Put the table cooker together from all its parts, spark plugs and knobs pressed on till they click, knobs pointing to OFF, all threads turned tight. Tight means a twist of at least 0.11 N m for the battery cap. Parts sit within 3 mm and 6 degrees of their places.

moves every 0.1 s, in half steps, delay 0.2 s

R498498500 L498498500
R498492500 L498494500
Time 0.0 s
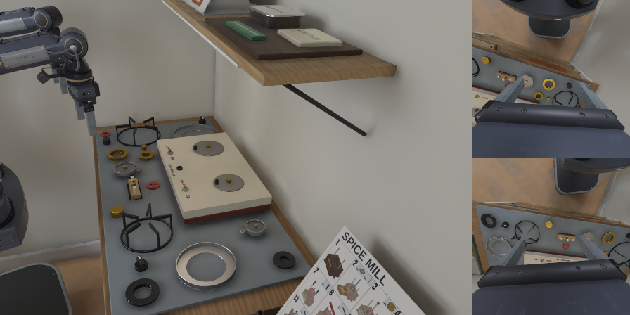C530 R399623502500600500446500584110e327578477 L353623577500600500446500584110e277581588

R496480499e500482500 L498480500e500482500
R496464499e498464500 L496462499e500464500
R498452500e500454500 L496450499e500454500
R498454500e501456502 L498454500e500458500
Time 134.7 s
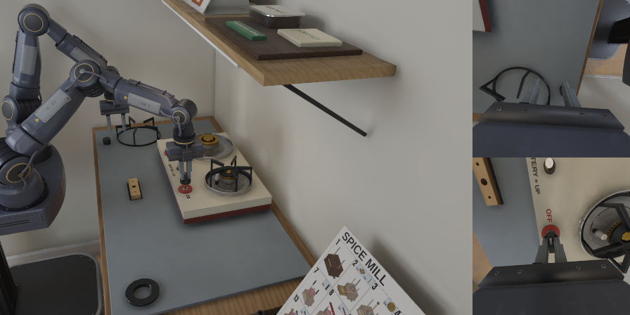C530 R466676521500600500595500533011e392600539 L383684620500600500405500468043e331570599

L452536527
L468534517
L484526508
L492516504
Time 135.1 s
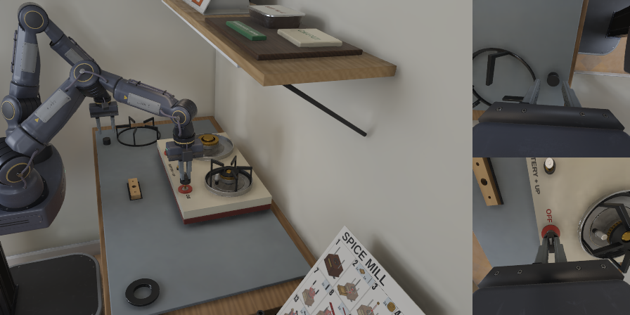C530 R466676521500600500595500533011e392600539 L371691627500600500405500468043e327570605

L498508500
hold
hold
hold
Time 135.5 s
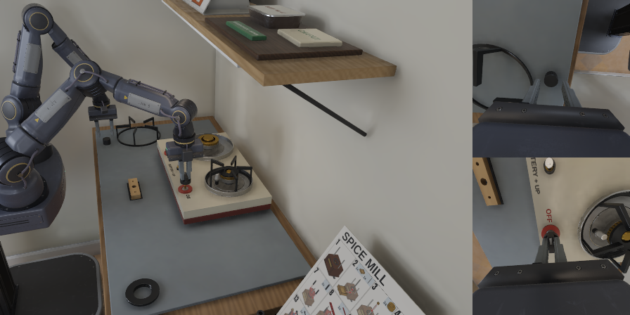C530 R466676521500600500595500533011e392600539 L369694628500600500405500468043e330571606

hold
hold
hold
R498500496 L498498498
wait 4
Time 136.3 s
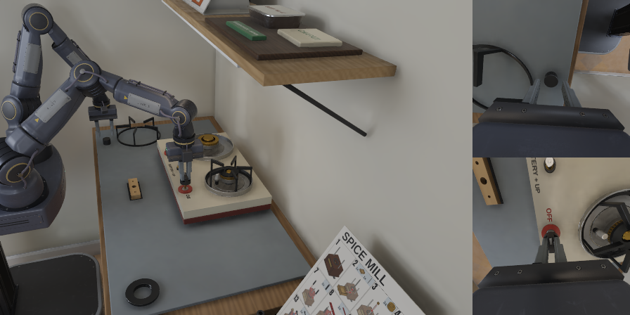C530 R466676520500600500595500533011e392600539 L369694628500600500405500468043e330571606

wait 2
R498500500 L500502498
R498500502 L500506498
R496502504 L500510498
R496502502 L498510500
R498504500 L498510500498498500500
R498502500 L498510498
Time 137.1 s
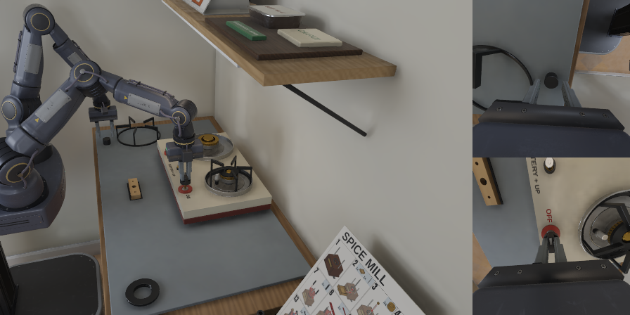C530 R466676521500600500595500533011e392600540 L370695628500600500405500468043e332571606

R498502500 L498510498
R498502500 L498510498
R498502498 L500510498
R498502498 L500510500
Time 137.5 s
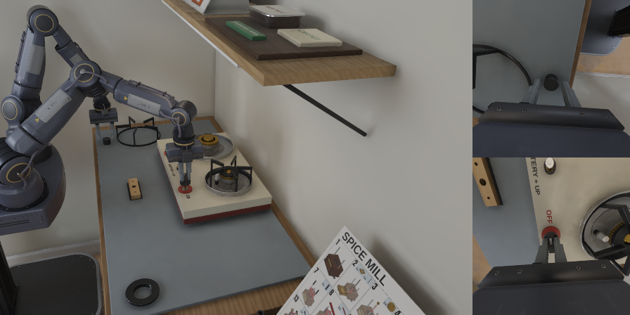C530 R466677521500600500595500533011e392601540 L369698628500600499406499467043e334572607

R498502498 L498512500
R498502500 L498510500
R498504500 L498510498
R498506500 L498510498
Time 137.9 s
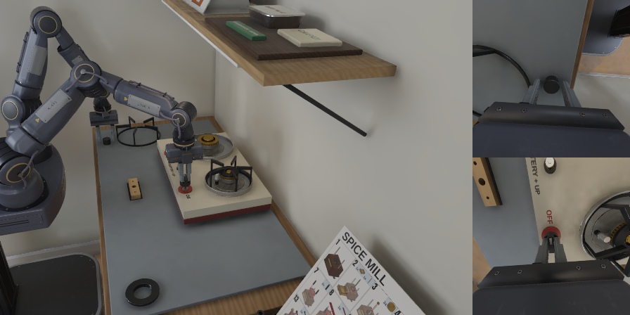C530 R466678521500600500595500532011e392601540 L370700628500600499406499467043e337573607

R498506498 L498506500500500500481
R498506498 L500502500
R498508500
R498508500
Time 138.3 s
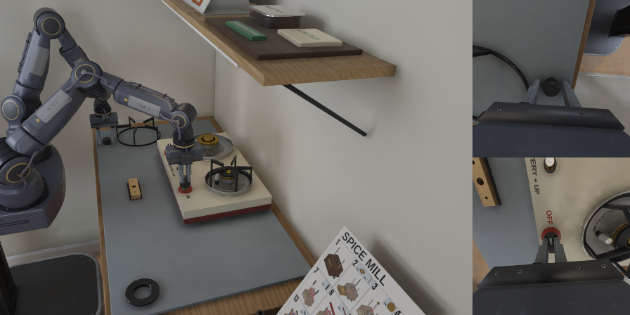C530 R466679521500600500595500532011e392601540 L369703628500600499406499467043e339574608

R498508500
R498508500
R498510500e504512508 L498498500500500498493
R498510500 L498498500500500500504
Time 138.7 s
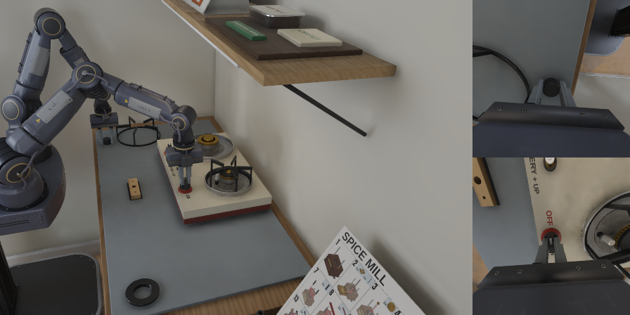C530 R466681521500600500595500532011e393602540 L370703628500600499406499467031e339575608

R496514500 L498498498500500500500
R496518500
R496522500
R496524500 L500500500
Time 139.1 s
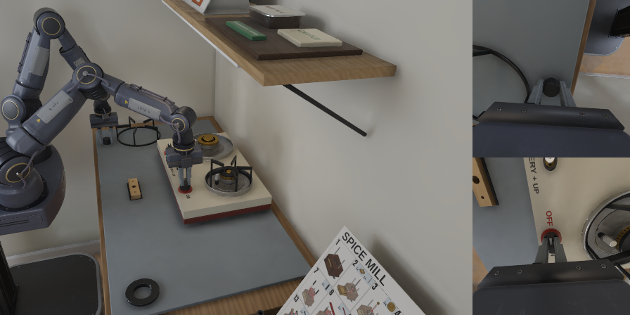C530 R466682521501600500595499533011e393603541 L369703628500600499406500467031e339574608

R496526500
R496526500
hold
R494528500
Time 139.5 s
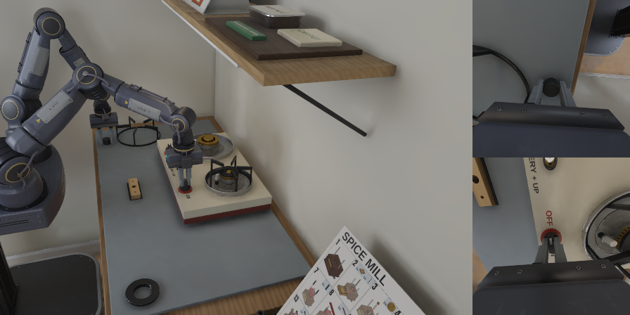C530 R466682521501600500595499533011e393603541 L369703628500600499406500467031e339575608

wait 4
R496524500 L500490498
R496518500 L500480498
R498512498 L506466492
R498506498500500502512 L516454484
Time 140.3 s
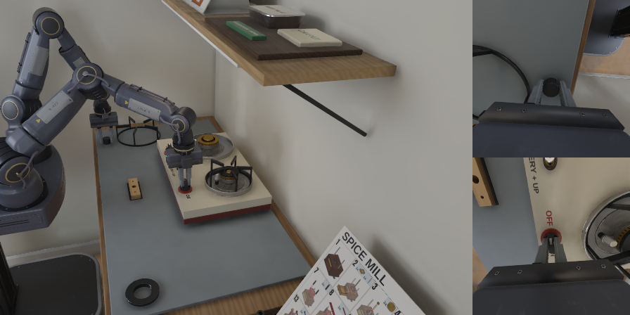C530 R466682521501600500595499533011e393603541 L369702628500600499406500467031e339574608

R498502498 L535452469502498500500
R500500498 L551456455
L567458441500496500500
L577462433500496500500
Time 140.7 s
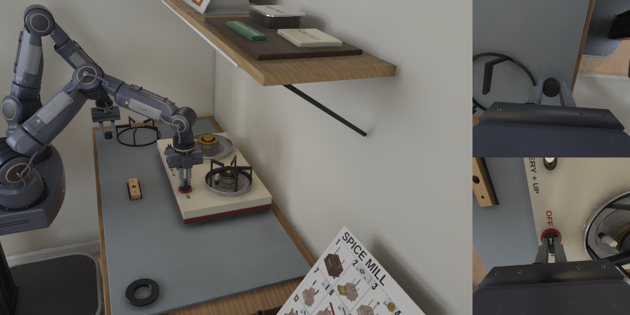C530 R466682521500600500594500533011e393603541 L375693623500600500406500466031e333571604

L579466431500496500500
R498498500 L581470429500496500500
R498490500 L581472429498494500500
R498480498 L581474429
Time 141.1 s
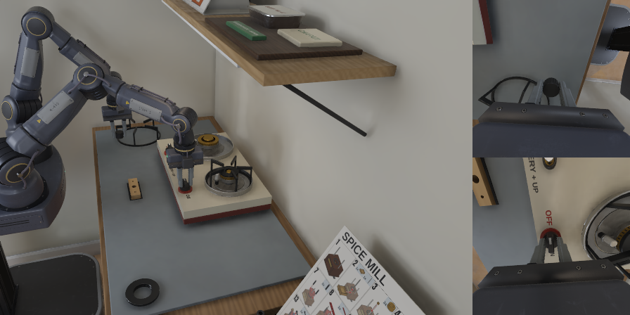C530 R466682521500600500595500533023e393603541 L391685610500600500407500463031e336572594

R496464496 L581474429500496498500
R494454488498494498540 L581476429500496498500
R493460468496484498540 L581478431500494498500
R489472444494472498540 L583478429500494500500
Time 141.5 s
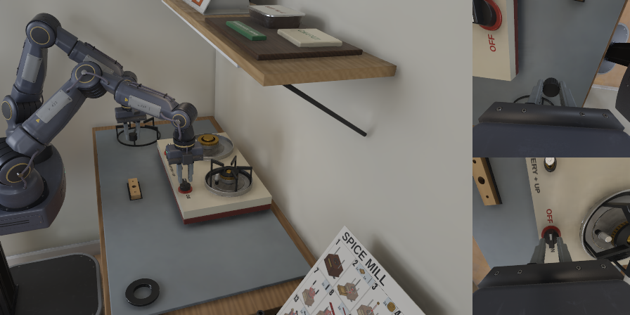C530 R466677520500600500594500533023e393601540 L408680594500600500408500460031e344576584

R485486420492460496540e494478476 L583480429500496500500
R484498404490452494540 L581482429498496498500
R482508396488448492540 L583482431500496498500
R482512392490446490532 L583484431500494498500
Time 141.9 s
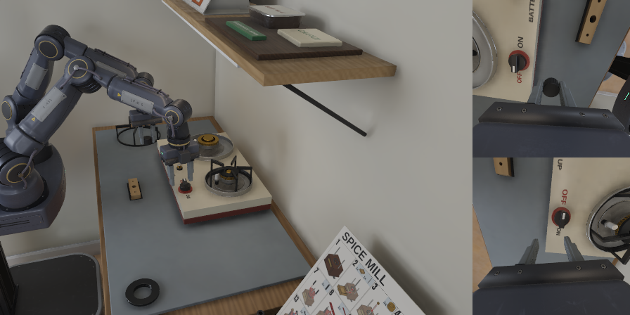C530 R464672507503600496584500554058e390596536 L426675579499600500410499457031e354583575

R480518392490444490500 L583490429
R482520396490444490500 L581494433498496498500
R482522396492446488500e501472424 L573500441498496500500
R482524396494446488500 L563506449500496498500
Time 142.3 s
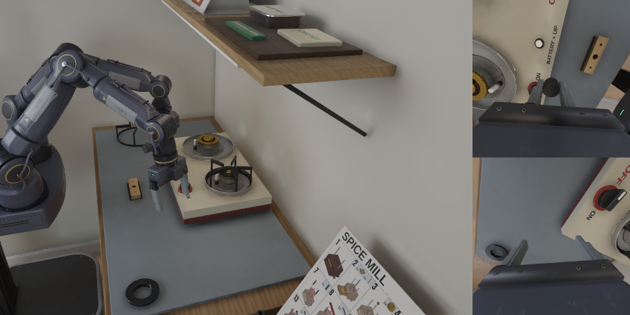C530 R460676484513599492557500582098e389588524 L444673564499600500411500454031e365596569

R482524398494444488500 L549516461500496498500
R482524400496444488500 L532520473
R482526400498444486500 L518520486
R482526404498446486500 L506514494
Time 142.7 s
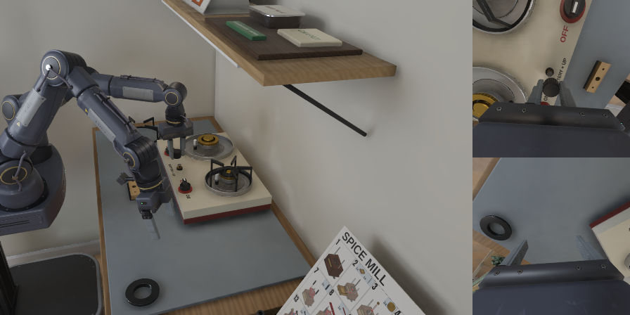C530 R457681462524597495520500598098e388582506 L456675554499600500413500451031e378614567

R480528402500448486500e506520396 L498508500
R482528406502450488500
R483528418502454488500
R483528428502460490500
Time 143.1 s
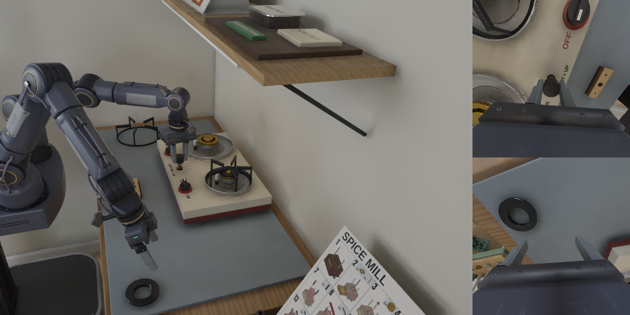C530 R453688441533594507482499598098e388583481 L458678553500600500413500452031e381620567

R485526446502470492500
R489524460502478494500
R492518476500486496500
R496514488500492498500
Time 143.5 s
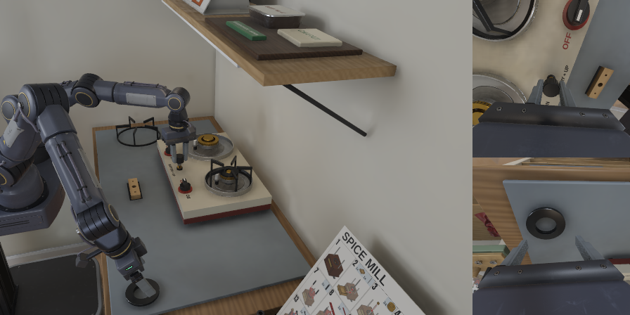C530 R451694427536592518456499590098e390591466 L458678553500600500413500452031e381620567

hold
hold
hold
hold
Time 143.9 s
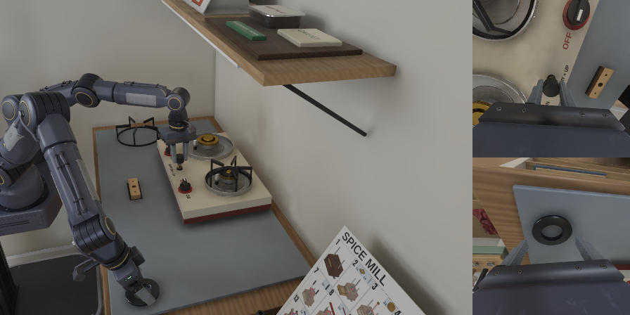C530 R450697425536591520451500587098e392594462 L458678553500600500413500452031e381620567

hold
hold
hold
R498496504 L496500504
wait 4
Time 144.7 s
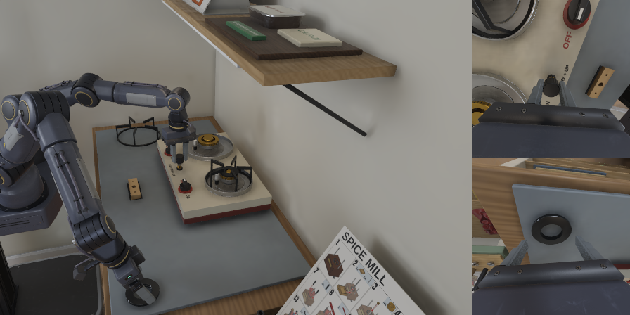C530 R450696425536591520451500587098e391594462 L458678553500600500413500452031e381620567

hold
L496498502
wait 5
L496502500
L496506500
L496510500
L496514500
L496516500
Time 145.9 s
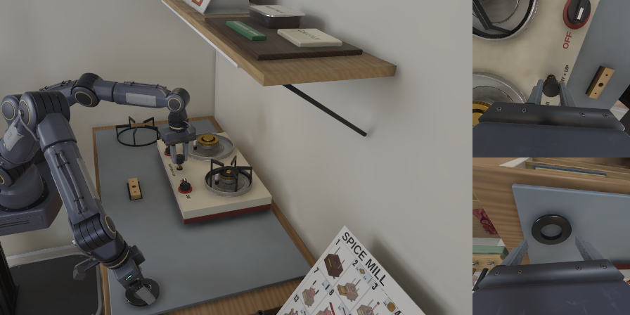C530 R450696425536591520451500587098e391594462 L458679553500600500413500452031e380620567

L496516502
L498514502
L498514500
L496510502
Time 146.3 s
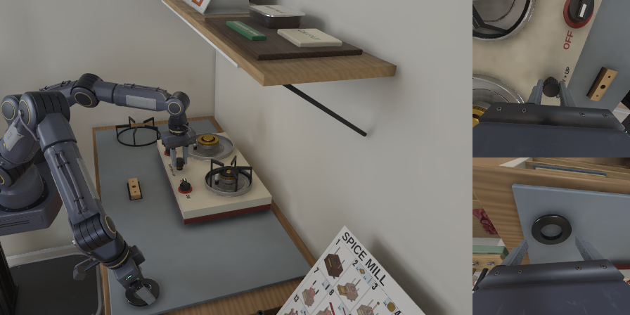C530 R450696425536591520451500587098e391594462 L458683553500600500413500452031e380620567

L496506502
L496504502
hold
hold
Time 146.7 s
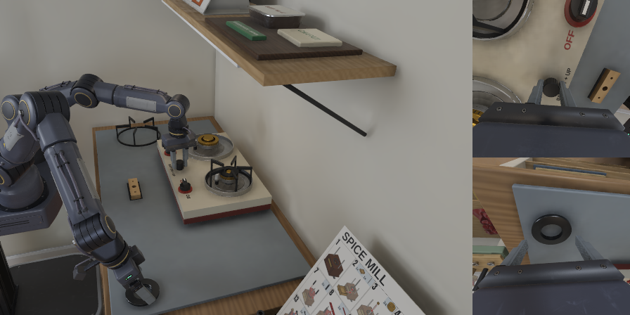C530 R450696425536591520451500587098e391594462 L458685553500600500413500452031e380620566

hold
hold
L496498500500524500500
L496498500500552500500
L496498500500580500500
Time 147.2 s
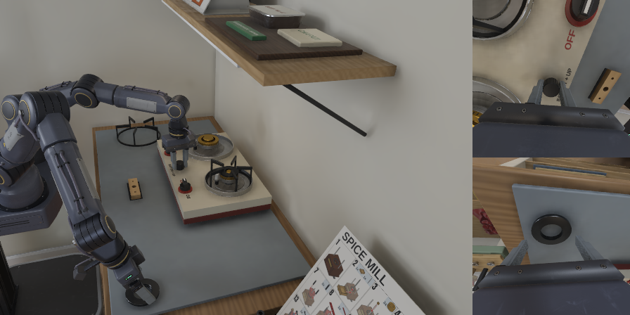C530 R450696425536591520451500587098e391594462 L458685553500600500412500453031e380620566

L498498500500600500500
L498498500500610500500
L498498500500612500500
L500498500500612500500
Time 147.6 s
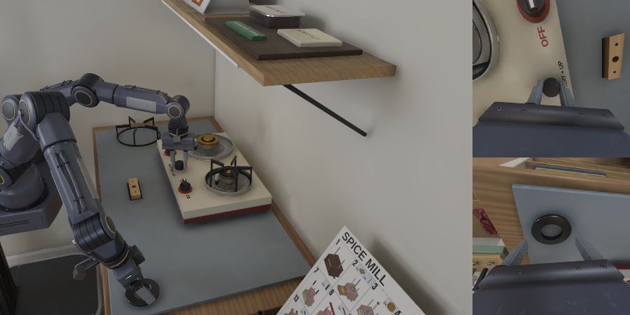C530 R450696425536591520451500587098e391594462 L458685553500600500401500512031e381620567

L500498500500610500500
L500498500500610500500e502506502
L502498500500608500500
L502496498500580500500
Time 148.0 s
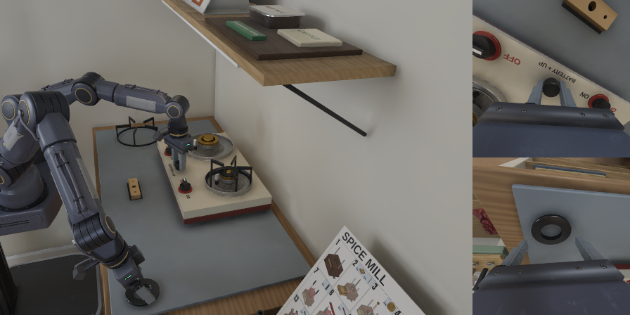C530 R450696425536591520451500587098e392594462 L457685553500600500440500580031e381619569

L502496498500554500500
L502496498500540498500
L502496498498538498500
L502496496500536498500
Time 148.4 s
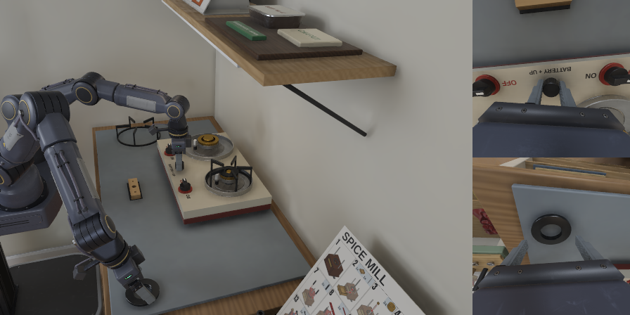C530 R450696425536591520451500587098e392594462 L457685553499600500489500599031e381619570

L502496496500542498500
L502496496498568498500
L502496496498594498500
L502496494500606500500
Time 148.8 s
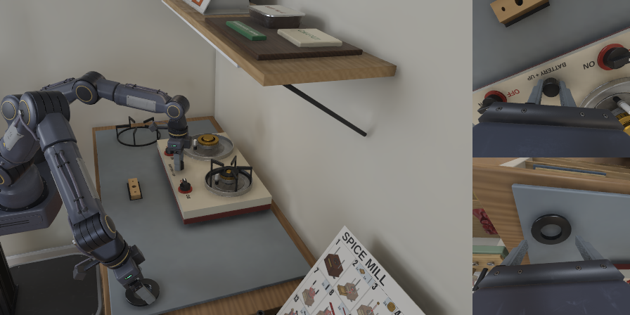C530 R450696425536591520451500587098e392594462 L457685553499600500519500598031e381619570

L502496494498610500500
L502496494498612500500
L502496492498612498500
L500496492498610500500
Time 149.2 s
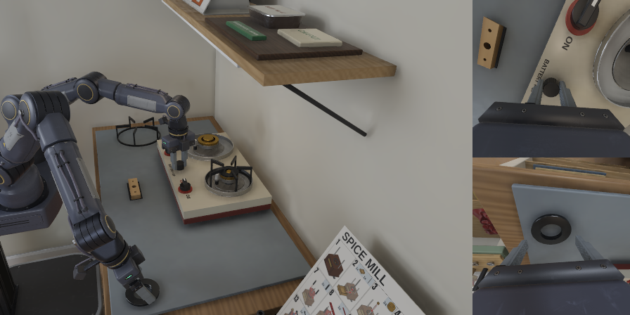C530 R450696425536591520451500587098e392594462 L457686554499600501582500557031e382619572

L500496492498612500500
L498496492498612500500
L498496492498612502500
L496496492498612502500e504510498
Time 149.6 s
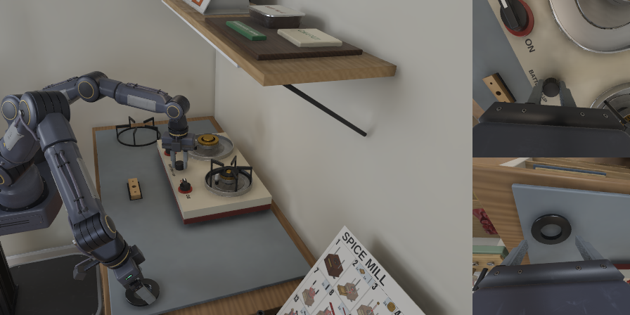C530 R450696425536591520451500587098e392594462 L458686554500600501598500481031e382619574

L496496492498606502513
L496496492498590502500
L496496492498568502500
L494498500500536502500
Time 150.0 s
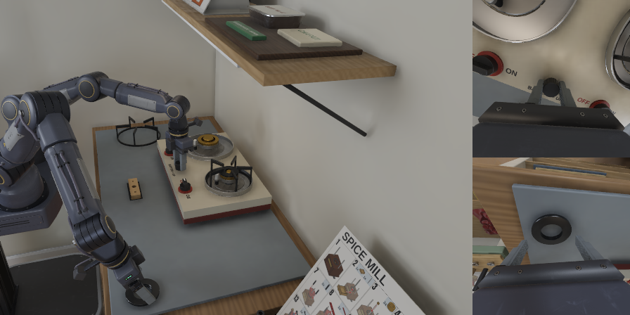C530 R450696425536591520451500587098e392594462 L458686553500600500556500417032e382619575

L496500504500506500500
L496498504500474500500
L496498502500446500500
L496498502500418500500
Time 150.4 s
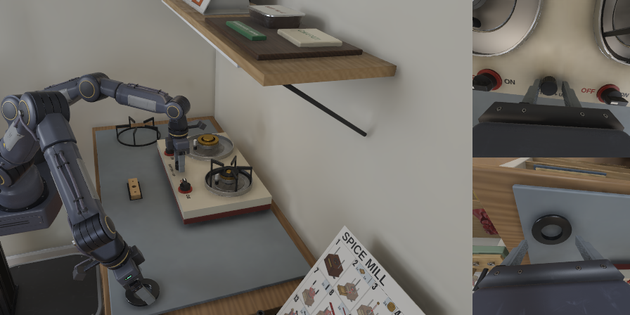C530 R450696425536591520452500587098e391594462 L458685552500600500539500408044e383620575

L498498502500400500500
L498498502500390500500
L496500500500386500500
L496500500500388500500
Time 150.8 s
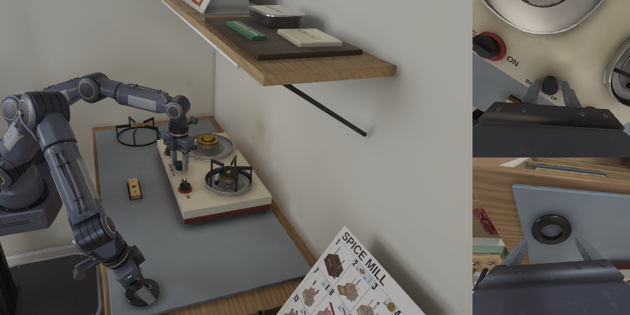C530 R450696425536591520451500587098e391594462 L458685553500600500585500448044e382620574

L496498502500388498500
L496498502500388498500
L496498502500388500500
L496498502500388500500
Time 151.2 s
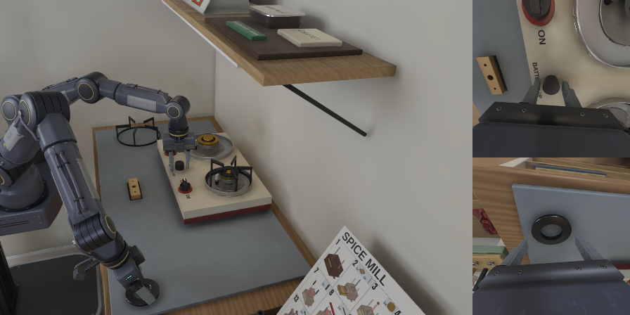C530 R450696425536591520451500587098e391594462 L458685553500600500596500527044e382619573

L498498502500386500500
L498498502500388500500
L496500500498388500500
L496498500500386500500
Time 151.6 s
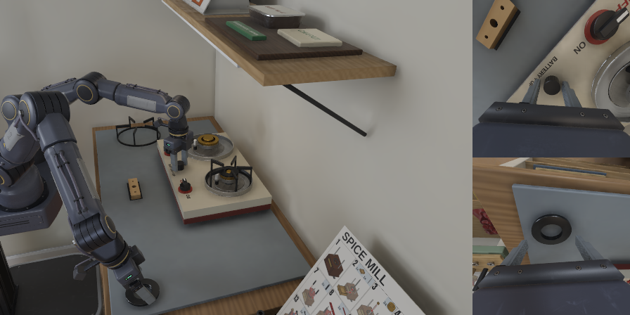C530 R450696425536591520451500587098e391594462 L458685553500600500546500589044e382619571

L496496502500388500500
L496498502500388500500
L498498502500388498500e498504486
L498500500500388498500
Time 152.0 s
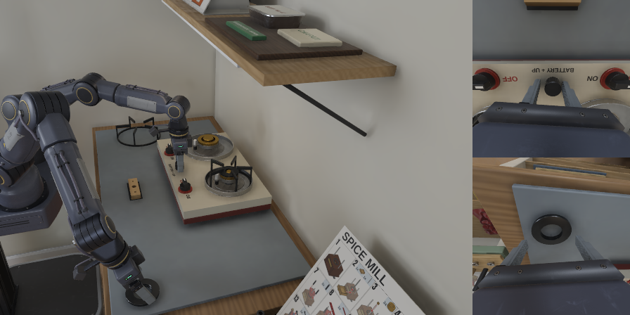C530 R450696425536591520451500587098e391594462 L458685553499600500466500594044e381620570

L498498500500392500481
L496498502500408500500
L496498504500432500500
L496498502500458498500
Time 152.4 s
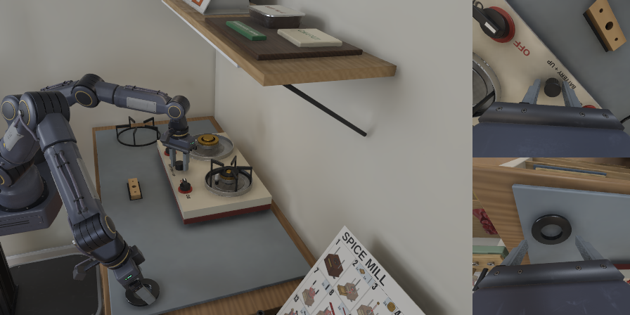C530 R450696425536591520451500587098e391594462 L458685552500600500409500542044e381620568

L498498502500480498500
hold
hold
L500498500500524498493
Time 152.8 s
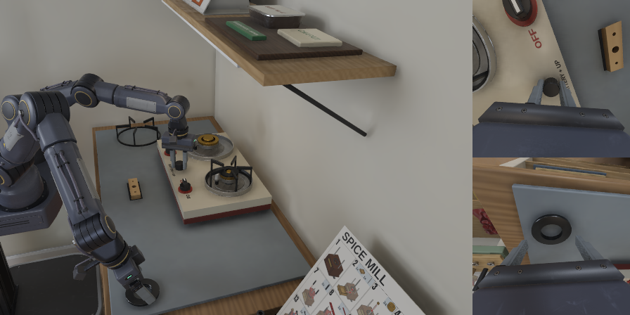C530 R450696425536591520451500587098e391594462 L457685553499600500401499516030e381620567

L500498500500550498504
L500498500498578498500
L500498500498596500500
L500498500500604498500
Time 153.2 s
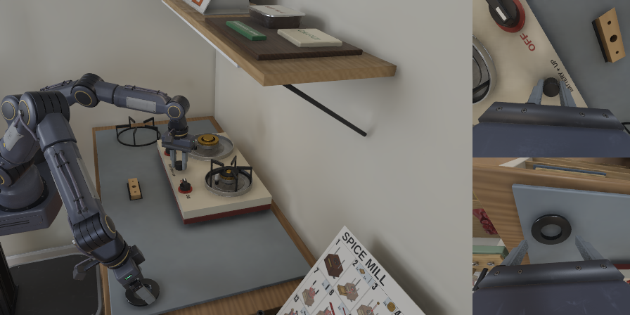C530 R450696425536591520451500587098e391594462 L457685553499600500407499538030e381620567

L500498500498602498500
L502498500498578500500
L502498498498554500500
L502498498498540498500
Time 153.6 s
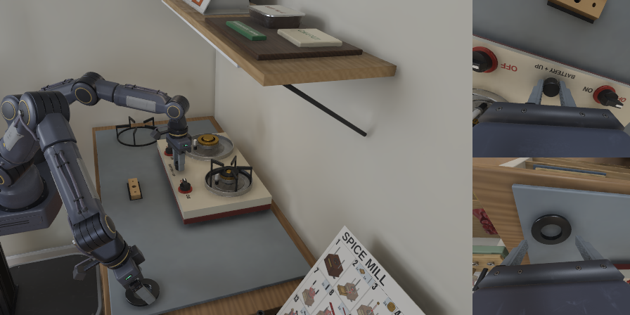C530 R450696425536591520451500587098e392594462 L457685553499600500454499589030e381619569

L502498498498536498500
L502498498498536498500
L502498498498540498500
L502498496498564500500
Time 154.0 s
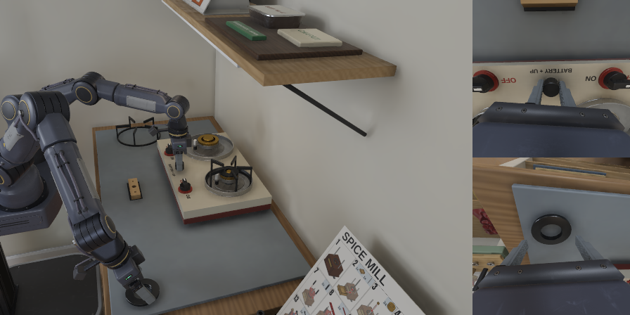C530 R450696425536591520451500587098e392594462 L457686553499600501481499598030e381619570

L502498496498592500500
L502498496498606498500
L502498496498608498500
L502498494498606500500e504510500
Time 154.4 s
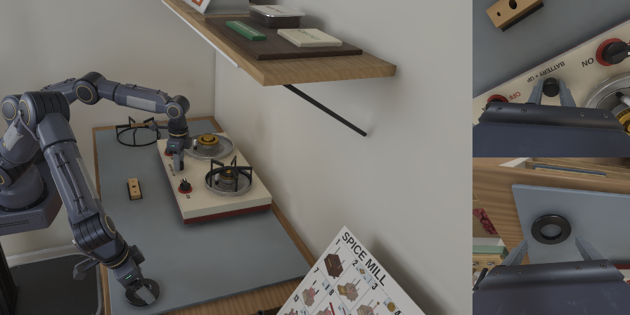C530 R450696425536591520451500587098e392594462 L457686553499600501531499595030e381619571

L502498494498608500500
L502498492498608500500
L500498492498606500500
L500498492498604500500
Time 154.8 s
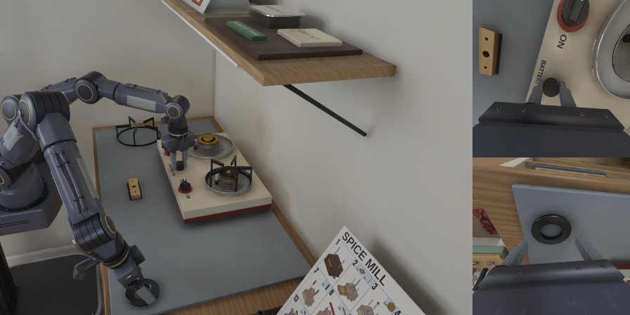C530 R450696425536591520451500587098e392594462 L457686554500600501588500547030e382619572

L498498492498608500500
L498498492498608502500
L498498492498606502500
L496498492498608502500
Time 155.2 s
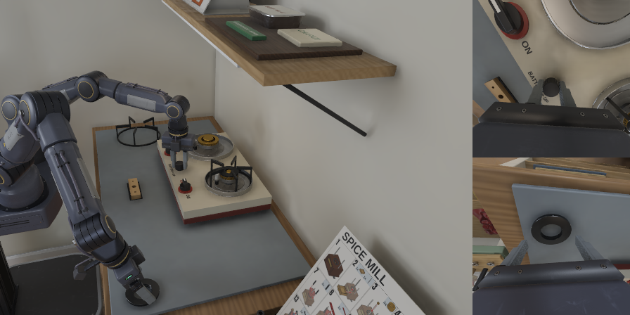C530 R450696425536591520451500587098e392594462 L458686554500600501597500474030e382619574

L496498492498606502513
L496498492498586502500
L494498492500566502500
L494498494500536502500
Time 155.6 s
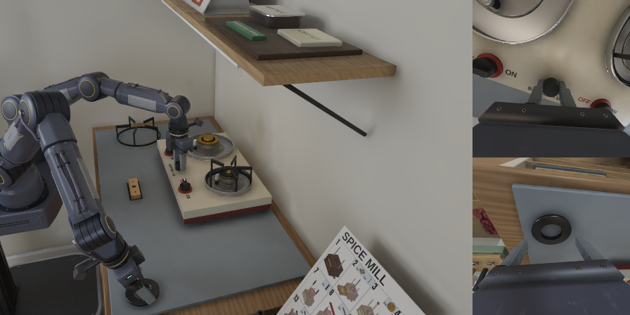C530 R450696425536591520451500587098e392594462 L458686554500600500554500416030e383619575

L494498500500506500500
L496498504498474500500
L496498504500450500500
L498500502500422500500
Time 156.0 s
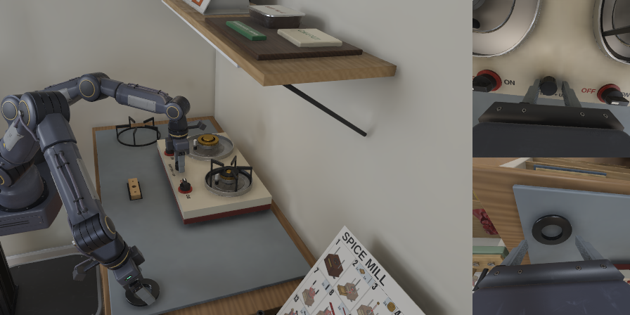C530 R450696425536591520452500587098e391594462 L458686552500600500538500408043e383619575

L496498500500400500500
L496498502500390500500
L496498502500390500500
L496498502500392500500
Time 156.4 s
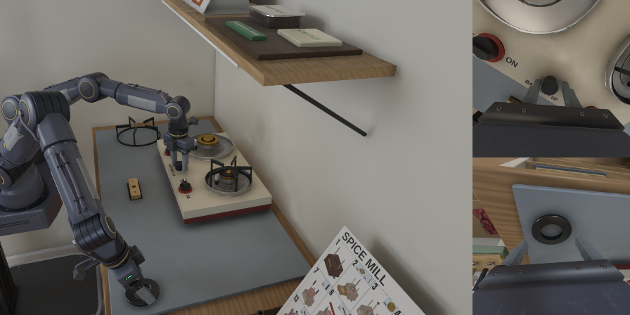C530 R450696425536591520451500587098e391594462 L458686553500600500584500445043e383619575

L496498500500390500500
L496500500500392500500
L498500502500392498500e498504486
L498498502500390498500
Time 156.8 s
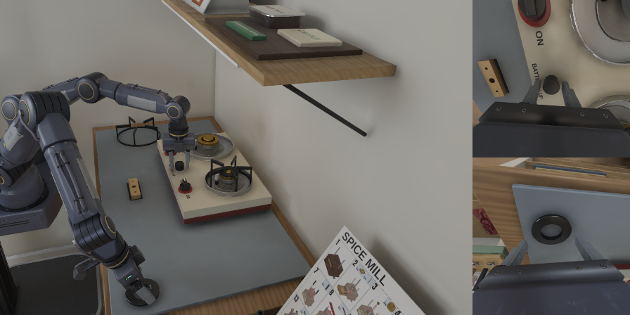C530 R450696425536591520451500587098e391594462 L458686553500600500598500522043e382619573

L496496502500390500500
L496498500498390500500
L496500502500390500500
L496498502500390500500
